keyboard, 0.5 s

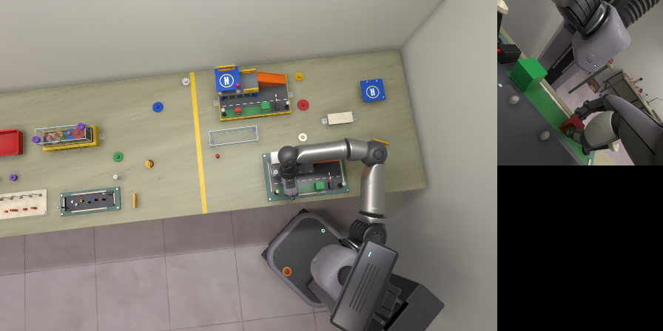R 159 1276 114, 2 100 -3, 14 -3 -99, 10, tips 14 28 104, 21 50 105, 9 50 104, -8 36 47. Base. Camera 1319, 0 99 16, 100 0 0

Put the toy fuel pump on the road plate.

> d2 r5 s1 x10 middle -1 0 1
